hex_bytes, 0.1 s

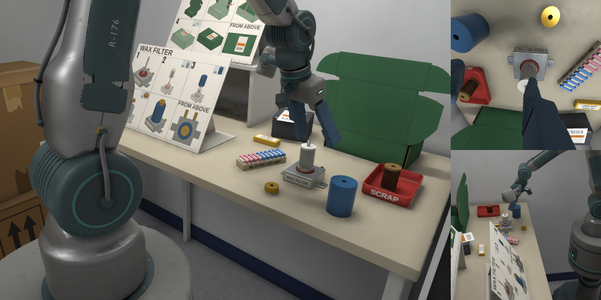R 194 291 766, 26 94 20, -61 0 79, 78. Camera 432, 1 41 91, 100 -3 0

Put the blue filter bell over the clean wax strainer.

84A7078208257F6885222
